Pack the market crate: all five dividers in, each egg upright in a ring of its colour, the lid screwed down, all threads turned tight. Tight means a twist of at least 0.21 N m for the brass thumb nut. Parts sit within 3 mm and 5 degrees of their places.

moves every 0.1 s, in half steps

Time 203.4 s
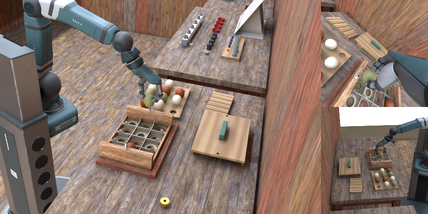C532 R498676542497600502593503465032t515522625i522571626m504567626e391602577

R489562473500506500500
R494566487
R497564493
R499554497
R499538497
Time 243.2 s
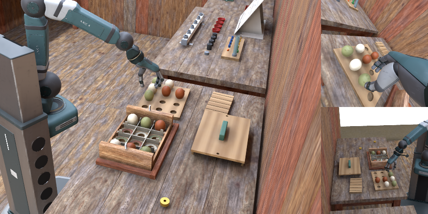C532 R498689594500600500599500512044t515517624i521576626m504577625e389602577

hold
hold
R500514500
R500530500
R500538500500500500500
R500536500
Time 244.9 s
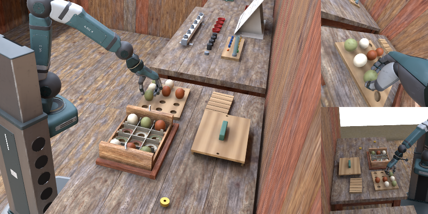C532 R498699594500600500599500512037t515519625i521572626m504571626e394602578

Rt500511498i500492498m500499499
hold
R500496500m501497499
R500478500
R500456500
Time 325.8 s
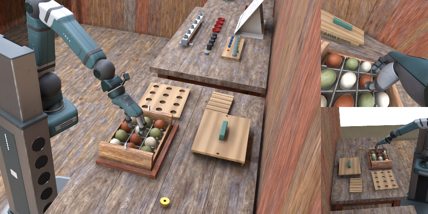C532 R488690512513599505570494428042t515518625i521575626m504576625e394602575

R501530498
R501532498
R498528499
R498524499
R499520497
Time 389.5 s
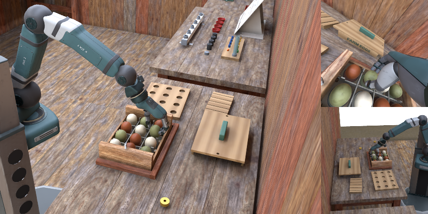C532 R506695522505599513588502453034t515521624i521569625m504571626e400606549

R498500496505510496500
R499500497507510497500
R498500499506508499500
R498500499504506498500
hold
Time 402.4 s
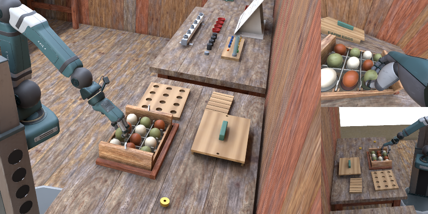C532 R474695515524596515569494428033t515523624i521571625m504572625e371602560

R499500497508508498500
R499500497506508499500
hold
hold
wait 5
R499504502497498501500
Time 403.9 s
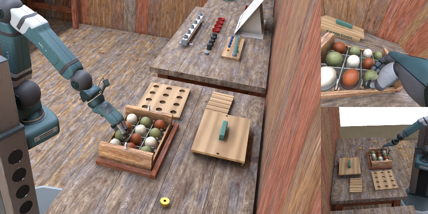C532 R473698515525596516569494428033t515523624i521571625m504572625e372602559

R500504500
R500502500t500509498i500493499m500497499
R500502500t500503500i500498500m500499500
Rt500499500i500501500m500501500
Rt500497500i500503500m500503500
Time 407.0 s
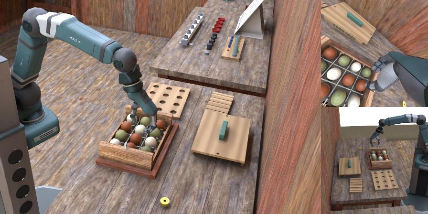C532 R493676499477597512585526454041t515519624i521574625m504575625e400607544

R506488509498498499500
R512478522498494499500
R523482549496484495500
R533494573494476494500
R542498588494472491500
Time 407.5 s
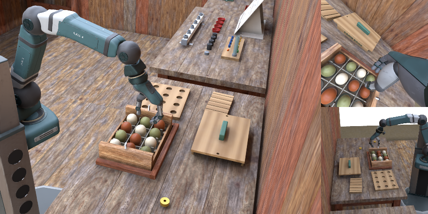C532 R498672510479598506591521465041t515519624i521574625m504575625e400606547

R546500593494472491500
R545504595494472491500
R543512594494472491500
R538530580494476491500
R528546562497482493500
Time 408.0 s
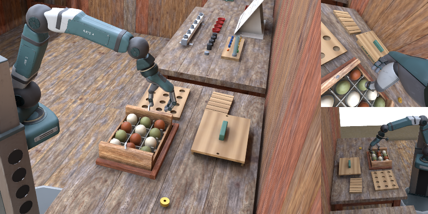C532 R509677532487599496598513488041t515519624i521574625m504575625e401606552

R517558540499490494500
R509562525
R504550512501498498500
R502534504
R500518500
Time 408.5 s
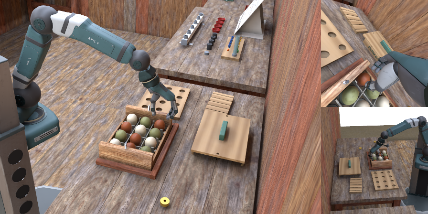C532 R511689536489599495599511491041t515519624i521574625m504575625e405607552

R499506502500500500500
hold
hold
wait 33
R499510497
R499518497
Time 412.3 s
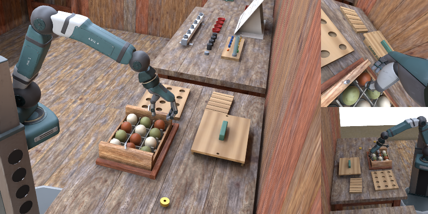C532 R511690536489599495599511491041t515519624i521574625m504575625e405608552

R499522497
R498522499499498502500
R498522499
R498522499500500500500
R498520499
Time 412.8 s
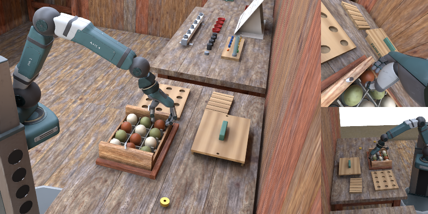C532 R511696535488599495599511492041t515519624i521574625m504575625e407608552

R499516497
R501508498
R500504500
Rt500505500i500495500m500495500
hold
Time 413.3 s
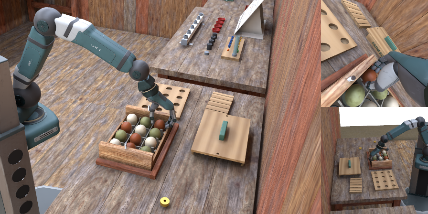C532 R511699535488599495599511491039t515520624i521574625m504574625e408609551

Rt500505500i500495500m500495500
Rt500499500i500500499m500495500
Rm500495500
Rt500502500i500498500m501500500
Rt501508499i500495500m500500499
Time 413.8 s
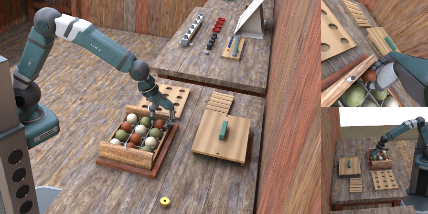C532 R511699535488599495599511491035t515520625i521572625m504568626e408609551

Rt501512498i500493499m500499499
R500498500t501510498
R500488500m500497499
R500478500500502500500
R498480499503506499500i499493499
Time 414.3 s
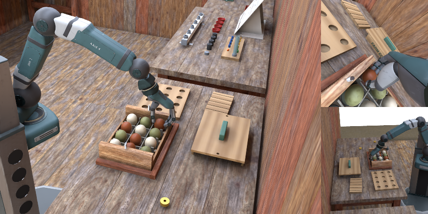C532 R511696535488599495599511491032t515523624i522571625m504569625e407608552

R499490497504508498500
R499496497505508496500
R499498497505510496500
R499500497505510496500
R499500497504510498500
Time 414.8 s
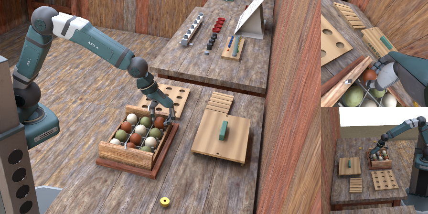C532 R511695535491600500598509483032t515523624i521571626m504569625e406608552

R498500499504510498500
R498500499505510496500
R498500499505510496500
R499498497504510498500
R499498497504508498500
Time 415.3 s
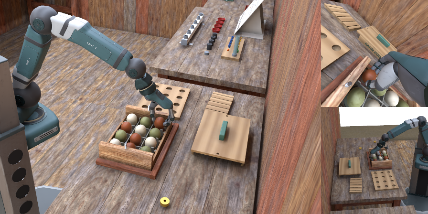C532 R510695535494600505596508475032t515523624i521571626m504569625e405607552

R498500499504506498500
R498500499503504499500
R500500500
hold
hold
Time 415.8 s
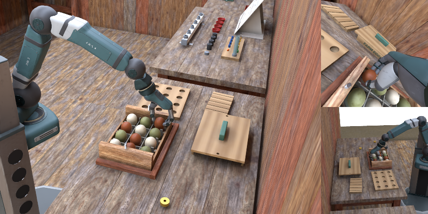C532 R510695534495600507596507472032t515523624i521571626m504569625e404607551

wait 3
R500504500498498499500
R497510501497496498500
R497514501497494498500
R500512500
R502508501
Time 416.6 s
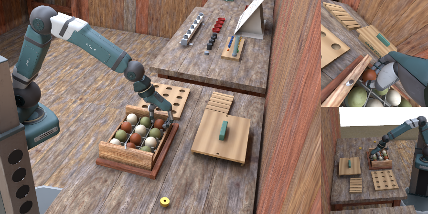C532 R510698534496600505597506475032t515523624i521571626m504569625e405607551

R500506500
R500504500
Rt500506499i500494499m500499500
Rt500502500i500498500
Rt500499500i500501500m500501500
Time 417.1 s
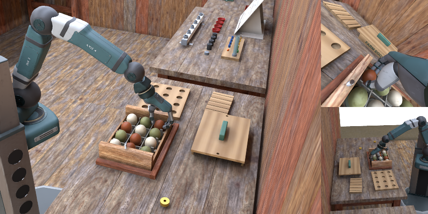C532 R510698534496600505597506475034t515522625i521572626m504569625e405608551

Rt500497500i500503500m500503500
Ri500503500m500504500
Rm500503500
Rm500502500
hold
R500498500m500501500
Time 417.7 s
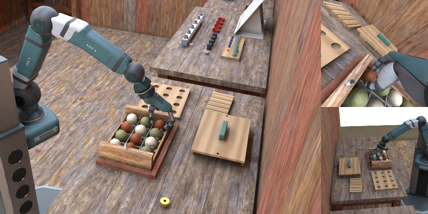C532 R510699534496600505597506475040t515519624i521575626m504573625e405608551

R500486500
R497470501
R497452501
R491442503501502498500m500501500
R466458511506508492500
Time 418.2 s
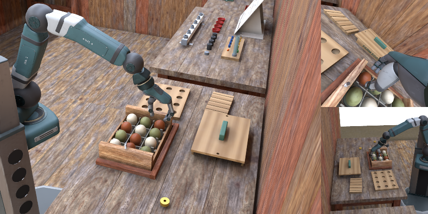C532 R509688535497600506596504473040t515519624i521575626m504574625e401606552

R437478518508516484500
R413492526513520480500
R402498531514522478500
R408502530516520479500
R421504525514516483500
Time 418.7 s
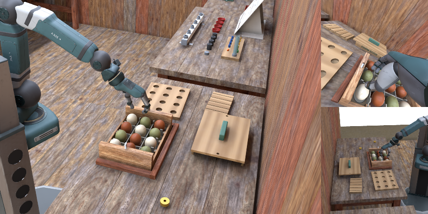C532 R487687542518597517589491456041t515519624i521575626m504575625e374602558

R452512514508510491500
R478520507505504496500
R493518503503502499500
hold
hold
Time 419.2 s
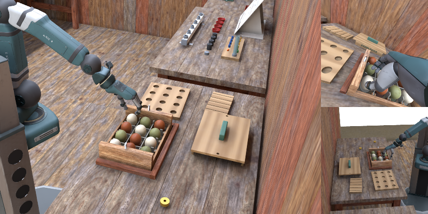C532 R482690544522596519587489453041t515519624i521575626m504575625e367602559

hold
hold
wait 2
R501508498
R501518498
R499522497
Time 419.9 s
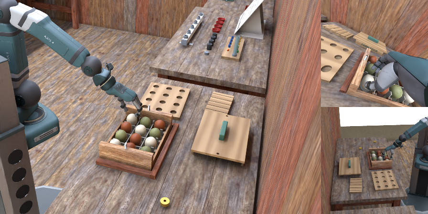C532 R482692544522596519587490453041t515519624i521575626m504575625e368602559

R499522497
R498522499499500502500
R499522497
R499518497
R500514500
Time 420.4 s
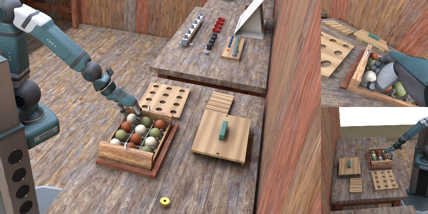C532 R482697543521596518588490453041t515519624i521575626m504575625e372602558

R500510500
hold
hold
Rt501505500i500493500m500495500
R500500500
Rt500505500i500493499m500495500
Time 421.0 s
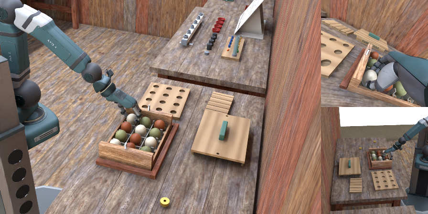C532 R482698543521596518588490453035t515521625i521571626m504571625e373602558

Rt500499500i500498499m500495500
Rt500502500i500496499m501500500
Rt501507499i500494499m500499500
Rt501513498i499491499m500499499
Rt502514497i499490498m500497499
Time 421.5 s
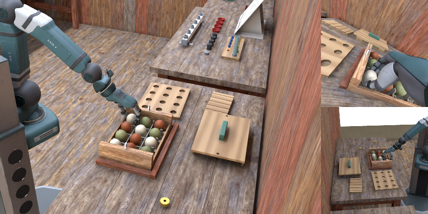C532 R482698543521596518588490453033t515521625i521570626m504570625e373602558

R500498500
R500488500t501513497i500489497m500496499
R500478500501502498500
R498482499504504498500
R499490497507508497500
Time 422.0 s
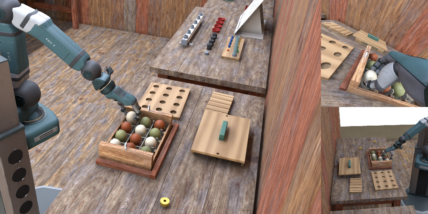C532 R482695543522596519587490451032t514522624i522569626m504569625e370602559

R499498497507508497500
R498500499507508497500
R498500499507508497500
R499500497508508496500
R499500497508508496500
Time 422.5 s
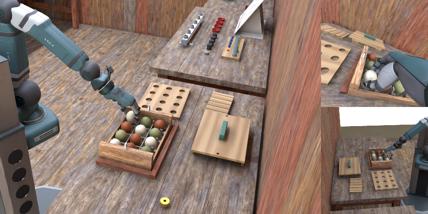C532 R482695543527593524582491444032t514522624i522569626m504569625e369602559

R497500498507508497500t503514497i499491498
R497500498507508497500
R499500497507506497500
hold
R500500500
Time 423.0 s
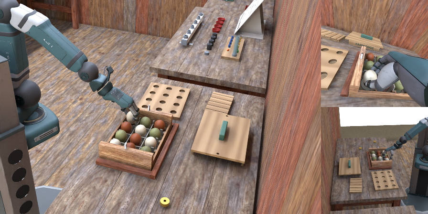C532 R481695542530591527579492439032t515522624i521569626m504569625e369602559

R500500500500500500500
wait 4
R500504500497498501500
R500508500494496501500
R500510500494494501500
R500510500
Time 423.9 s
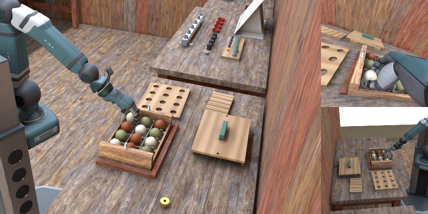C532 R481697542529592525581491442032t515522624i521569626m504569625e370602559

R500510500499498502500
R500508500
R500504500
R500502500t501510498i499492498m500497499
Rt500503500i500497500m500499500
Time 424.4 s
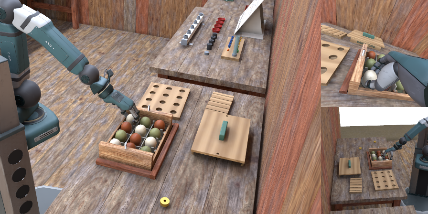C532 R481698542528593525581491442032t515522624i521569626m504569625e371602558

Rt500499500i500501500m500501500
Rt500497500i500503500m500504500
hold
Ri500502500
R500498500t500501500i500503500
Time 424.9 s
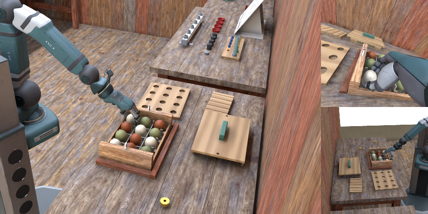C532 R481698542528593525581491442039t515519624i521573626m504573625e372602558

R500488500i500502500
R500474500i500501500
R500456500
R501444498i500499499
R503436492499500502500
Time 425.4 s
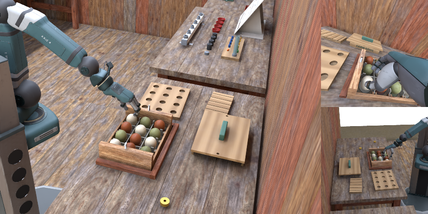C532 R482688542528593525581491442038t515520625i521573625m504573625e366602559

R506438480496500507500
R513454456492498516500
R521472432489498524500
R528484415488496528500
R530486405489494531500
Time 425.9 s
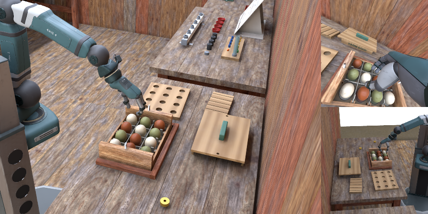C532 R486679527510598517583502444038t515520625i521573625m504573625e372602558

R529488399492490533500
R527488398492488533500
R525488404495488530500
R523490415498490525500
R516494436499492519500
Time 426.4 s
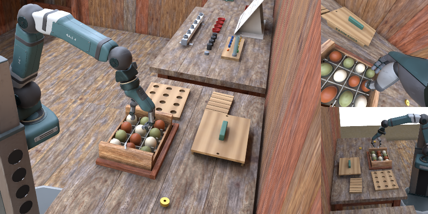C532 R492676503481597513585523452038t515520625i521573625m504573625e396605547

R509496461499494512500
R503496481
R500498493
hold
hold
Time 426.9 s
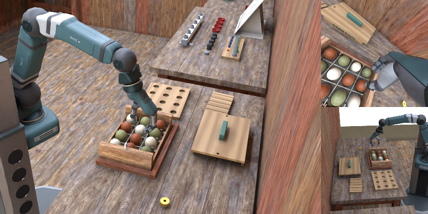C532 R492675499478597512585526454038t515520625i521573625m504573625e400607544

hold
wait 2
R511500519498496499500t500503500
R523498542498490496500t500507499i500497500m501498500
R535498566497486491500t500502500i500500501m501499500
R544498582498484489500t500505499i500497500m500497500
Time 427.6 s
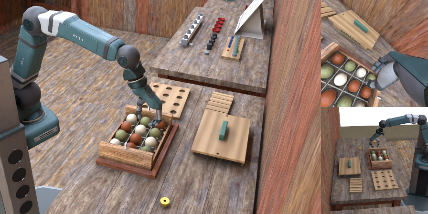C532 R498675509481598509589521460033t515524624i521572626m504572625e400606546

R548498590498484489500t500501500i500499500m500499500
R551498594499482487500t500506499i500496499m500498499
R549498593497482486500t500498500i500499500m500500501
R548498594500484486500m500500501
R549500593502484487500
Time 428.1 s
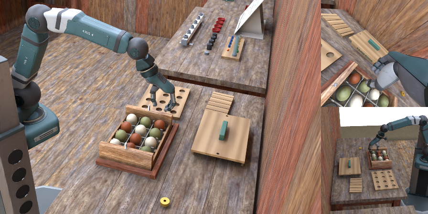C532 R511675532491599505596510475030t515525624i521570625m504570626e401606551

R549498593502484487500m500500499
R545498588501486488500
R538498576501488488500
R530500556501492491500
R519500537502494494500
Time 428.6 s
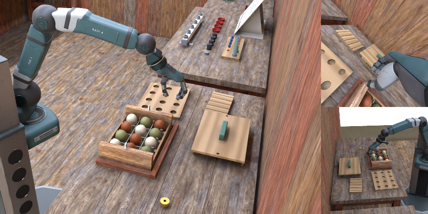C532 R522675550500600505599501485031t515524624i521570625m504570625e405607555

R508500520
hold
hold
hold
B501500496
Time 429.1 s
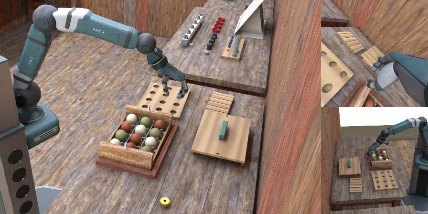C532 R522675552500600505599500486031t515524624i521570625m504570625e406608555

B503500485
B506500469
R501500498 B509500453
R501500498 B512499441
R499500497 B514499433
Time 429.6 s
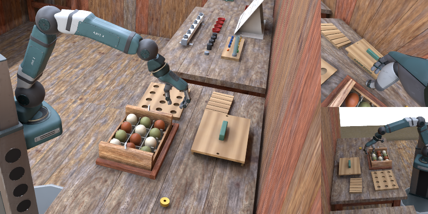C532 R524675531501600505596500471031t515524624i521570625m504570625e409608553

B514499430
B514499430
B513499434
B512499441
R500500500500500500500 B510500453
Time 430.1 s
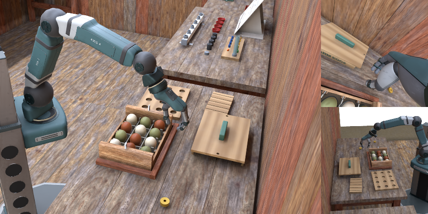C532 R521675498502600505586500449031t515524624i521570625m504570625e415608547

B507500468
B503500484
R501498503
hold
hold
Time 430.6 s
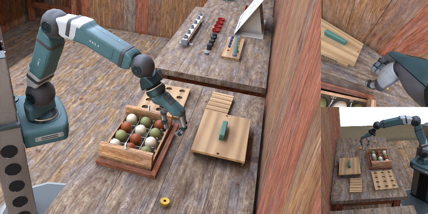C532 R520674493503600505584500445031t515524624i521570625m504570625e416608545

hold
R510488507500498500500
R527478518500494500500
R553484535500490500500
R578496552500486500500
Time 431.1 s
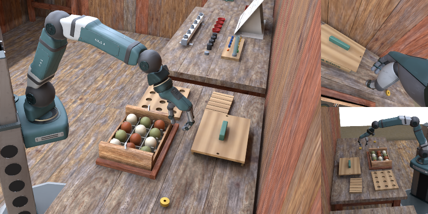C532 R528671498502600505587500450031t515524624i521570625m504570625e419609545

R592500561500484500500
R595500563500484500500
R596500566501484498500
R597502567501486498500
R594502567501486498500
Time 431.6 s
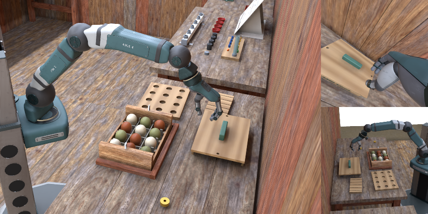C532 R553672515501600506593501463031t515524624i521570625m504570625e437619545

R592506564501486498500
R584520558499488497500
R571538549499490497500
R549556535501494498500
R529564522
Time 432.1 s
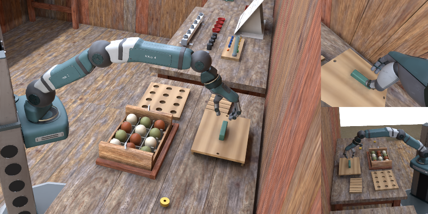C532 R571681527501600506596501471031t515524624i521570625m504570625e454634546

R512556511
R502540504500498500500
R499520502
R500506500
hold
hold
